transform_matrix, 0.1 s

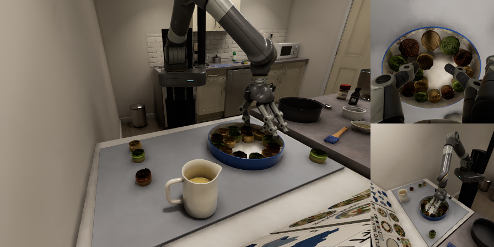R 500 380 102, 3 3 -100, 83 56 4, 57, tips 0 -41 175, 30 117 163, 0 39 178, -30 118 163. Base. Camera 1183 153 435, -90 -9 -43, -8 100 -4
matrix: -0.558 0.829 0.028 0.500 0.830 0.557 0.034 0.380 0.013 0.042 -0.999 0.102; gripper: 0.057; thumb: 0.000 -0.041 0.175; index: 0.030 0.117 0.163; middle: 0.000 0.039 0.178; ring: -0.030 0.118 0.163
base: 0.000 0.000 0.000

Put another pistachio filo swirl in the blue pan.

matrix: -0.437 0.899 0.019 0.518 0.899 0.436 0.044 0.410 0.032 0.037 -0.999 0.107; gripper: 0.058; thumb: 0.000 -0.041 0.176; index: 0.030 0.124 0.157; ring: -0.030 0.124 0.158
